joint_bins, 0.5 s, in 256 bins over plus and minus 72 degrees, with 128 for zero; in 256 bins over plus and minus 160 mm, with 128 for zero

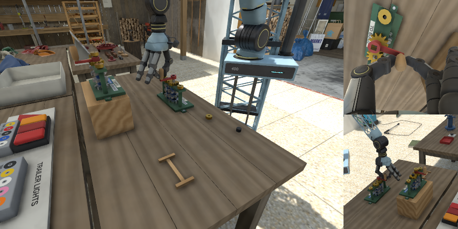R joints 35 17 -10 119 5 44 -26, 453 -373 177, 0 0 -100, 93 -37 0, 15, tips 0 -21 175, 30 108 171, 0 18 177, -30 108 170. Torso joints 450. Base. Camera 1179 -36 436, -79 -31 -52, -36 93 -2

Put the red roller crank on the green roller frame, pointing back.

128 130 128 129 129 124 127 2 128 128 128 128 128 128 128 128 128 128 128 128 128 128 128 128
